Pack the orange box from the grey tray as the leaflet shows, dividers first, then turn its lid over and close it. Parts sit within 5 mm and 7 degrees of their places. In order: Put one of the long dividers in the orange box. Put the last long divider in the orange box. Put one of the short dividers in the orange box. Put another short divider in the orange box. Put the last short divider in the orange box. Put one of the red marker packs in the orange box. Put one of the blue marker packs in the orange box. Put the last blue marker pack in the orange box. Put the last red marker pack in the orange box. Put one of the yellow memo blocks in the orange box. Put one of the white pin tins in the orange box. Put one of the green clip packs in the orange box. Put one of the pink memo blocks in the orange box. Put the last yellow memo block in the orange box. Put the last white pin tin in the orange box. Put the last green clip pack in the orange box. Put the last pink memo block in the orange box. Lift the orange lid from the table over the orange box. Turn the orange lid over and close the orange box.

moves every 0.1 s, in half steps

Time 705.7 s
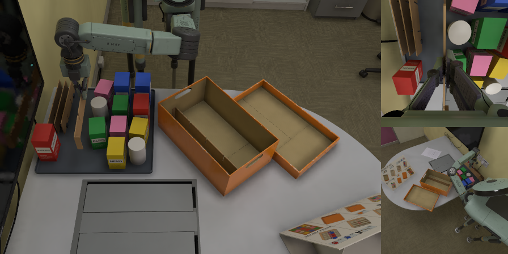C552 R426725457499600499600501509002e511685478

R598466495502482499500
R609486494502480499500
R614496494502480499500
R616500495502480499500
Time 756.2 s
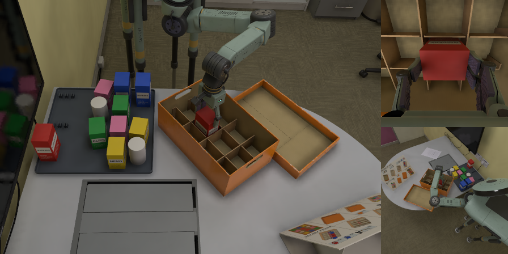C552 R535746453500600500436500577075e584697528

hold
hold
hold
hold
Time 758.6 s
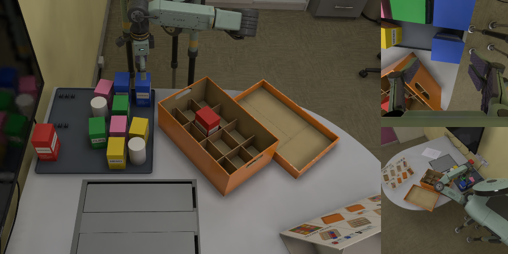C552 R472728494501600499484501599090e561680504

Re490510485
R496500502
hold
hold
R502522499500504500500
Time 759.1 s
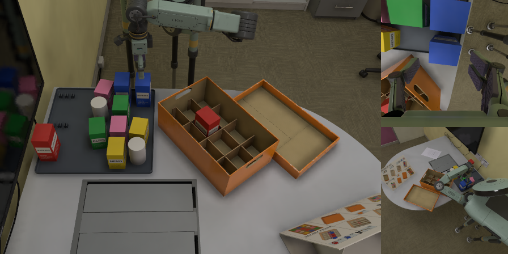C552 R471728494500600500485500599090e560681502

R504546500500510500500
R505566502500514500500
R505572502500516500500
R505560502500512500500
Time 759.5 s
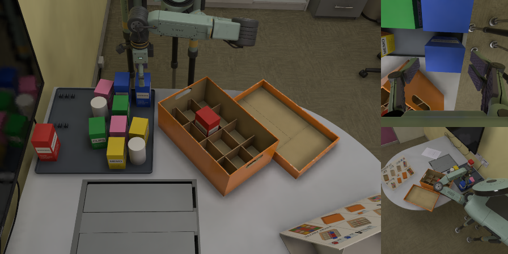C552 R472740494500600500493500600090e562688500

R504542500500510500500
R503520501
hold
R500500500
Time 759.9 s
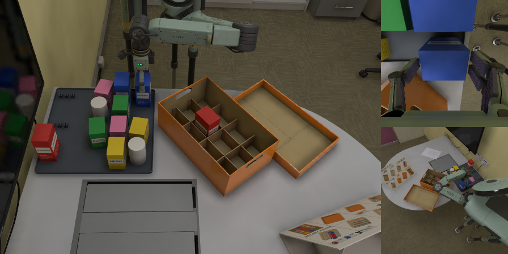C552 R473746495500600500498500600090e563691499

hold
R500500500500500500482
hold
hold
hold
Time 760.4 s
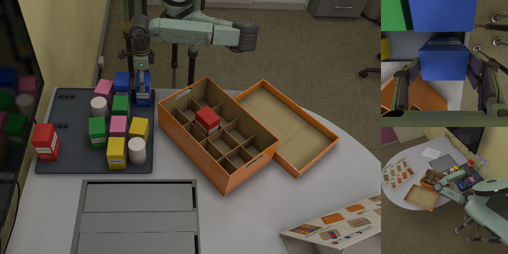C552 R473746494500600500498500600076e563691499

hold
hold
hold
hold
R500470500
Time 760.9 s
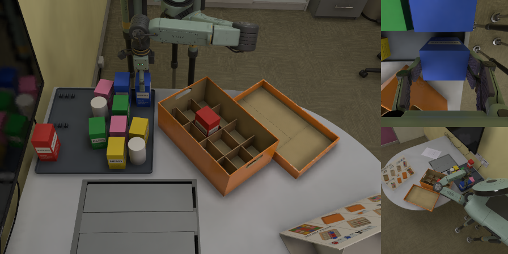C552 R473745495500600500498500600075e563691499

R500440500
R500416500
R500410500
R503408496
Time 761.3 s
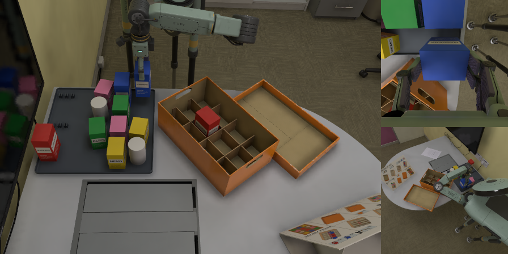C552 R473728494500600500498500600075e562685501

R507406492500498500500
R521410480500494500500
R539420467499492498500
R561444449497488499500
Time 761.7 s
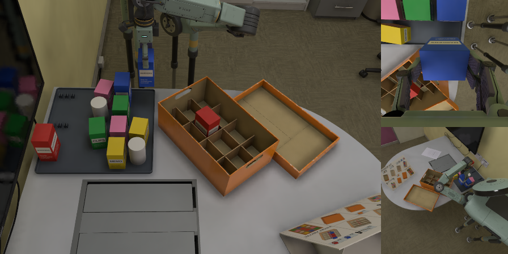C552 R479710489500600500493500600075e562679505

R577468436497484499500
R587488429497482499500
R586498427496482497500e536512536
R586500427496482497500e531498543
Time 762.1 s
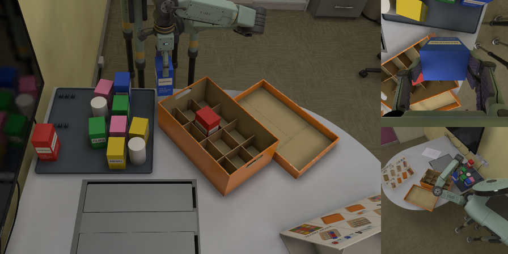C552 R496708475501600498481502598075e569682512

R588498426496480497500e525498537
R591500422497480499500e519506524
R587502424497482499500e515514512
R586500427496482497500e508496516
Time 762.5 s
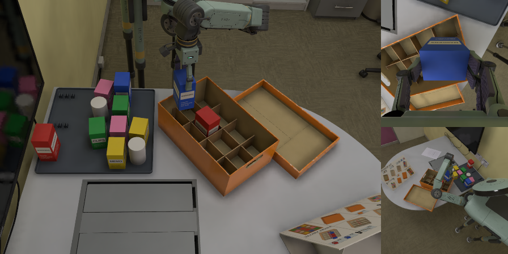C552 R514707459501600497468503595075e574683517

R590500425496482497500e502480521
R590498425496482497500e497484513
R591500422496482497500
R587500424496480497500
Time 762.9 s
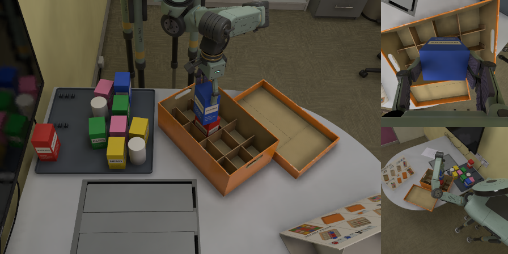C552 R533707444503600496456504590075e573681519

R585500425495482498500
R585500425495482498500
R589500423496482497500
R587500424496482497500
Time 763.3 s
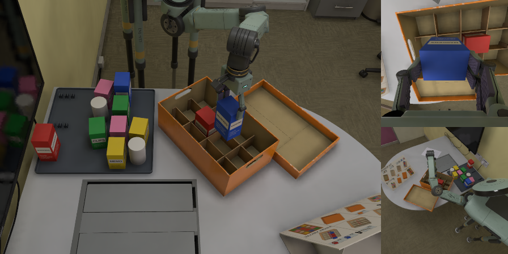C552 R551707429503600495444506583075e570682513

R583500429496482497500
R567500441496486497500
R545500457496490497500
R522500477
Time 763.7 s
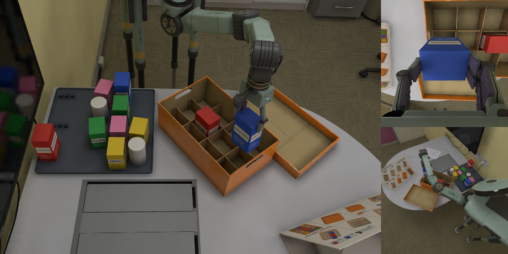C552 R564707418504600494437507577075e564682505

hold
R501500497498500496500
hold
R499504498
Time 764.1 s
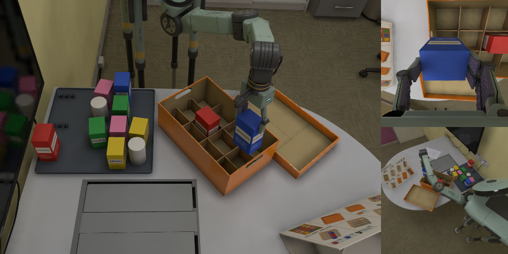C552 R564707418506600493437509577075e563682504

R500526500
R500556500
R500582500
R500592500
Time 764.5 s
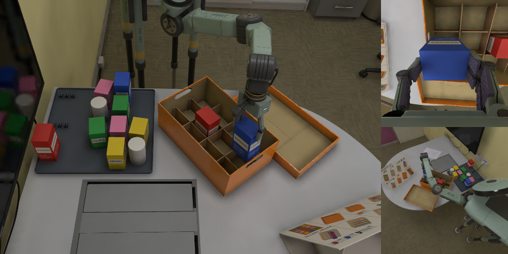C552 R564720418506600493437509577075e568687506

R500594500
R500592500
R500582500
R500576500
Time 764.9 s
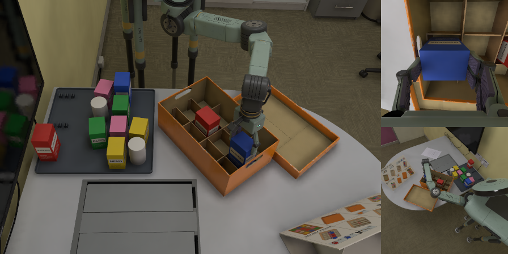C552 R564738418506600493437509577075e573696509

R500558500
R498538501
R498516501
hold
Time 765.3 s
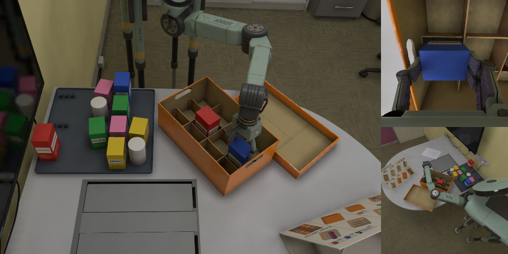C552 R564745418506600493437509577075e575701509

hold
R500500500500500500505
hold
hold
hold
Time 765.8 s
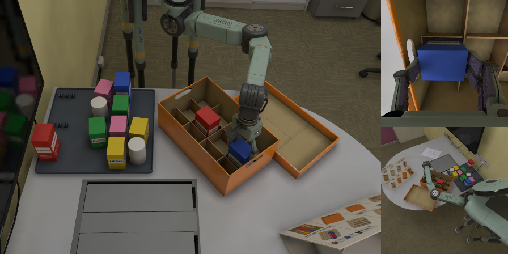C552 R564745418506600493437509577080e575701509

R502496499495500496500
R504492498486500489500
R504486498478500484500
R502484499477500480500
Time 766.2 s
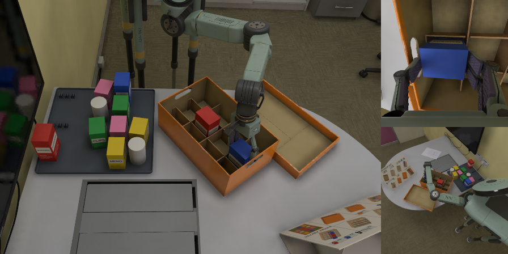C552 R564744417512598485438520576080e578699513

R499484498477500480500
R499486498477500480500
R502484499481500485500
R500484500
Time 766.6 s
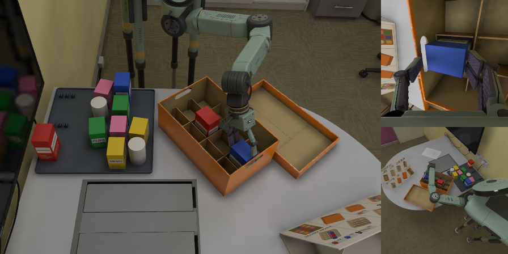C552 R564740417525592469442540571080e580696520

R496472502497498499500
R487454509501496502500
R465450524502492504500
R437468543504486507500
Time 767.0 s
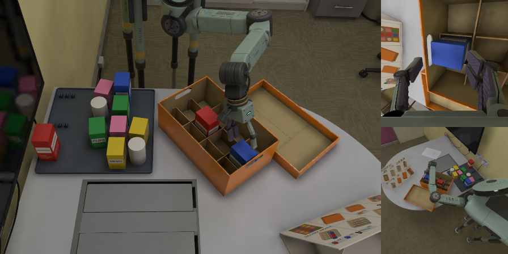C552 R561733419526592469440540569080e579692521

R416486556505480509500e496486502
R408494562505478509500
R406496563505478509500
R406498563505478511500
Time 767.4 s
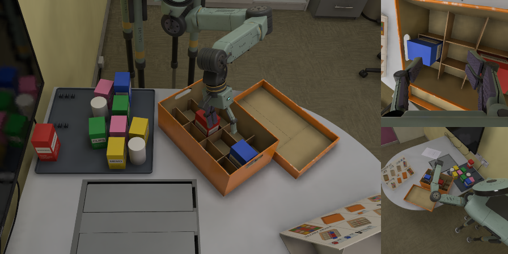C552 R543730432524594475428535560080e578688521

R405498564505478511500
R406498563507478510500
R405498564507478510500
R406498563506478512500
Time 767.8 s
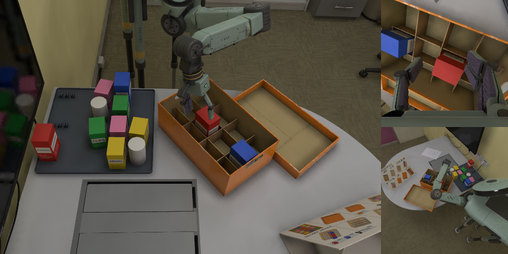C552 R526730443522596481419529550080e575684518

R407498565506478512500
R405496564505478511500
R406498563505478511500
R405498564505478511500e469486471
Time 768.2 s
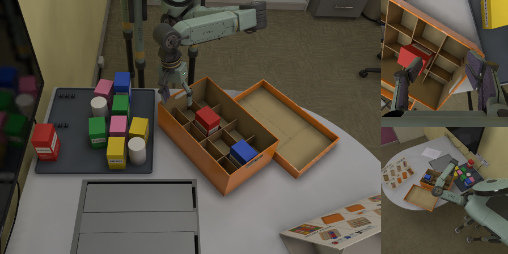C552 R505729458517598487409520536080e570679515

R405496564505478511500e470508455
R405496564505478511500e467508452
R405498564506478512500e460498457
R406498563505478511500e457506450
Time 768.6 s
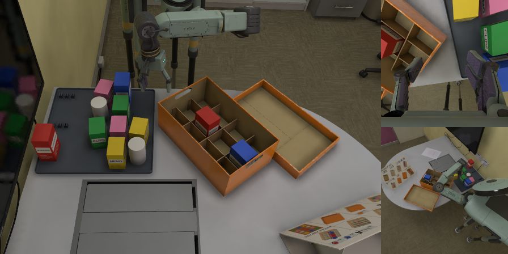C552 R485728471511599493403513521080e563679506

R406496561505478511500e450504451
R406498561505478511500e445506449
R408496562505480511500e442506451
R410496561505480511500e437514447
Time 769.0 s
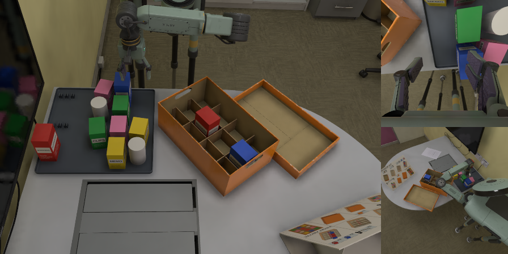C552 R466728484505600497400505506080e551680496

R422498553505482509500e441514454
R438498541504486507500e452506468
R463500523503492505500
R485500510502496504500
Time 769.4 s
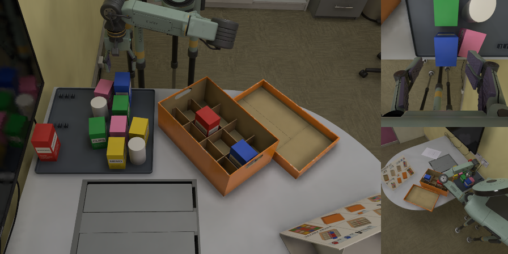C552 R453727493501600499400501496080e541681489

hold
hold
hold
R500524500500500500490
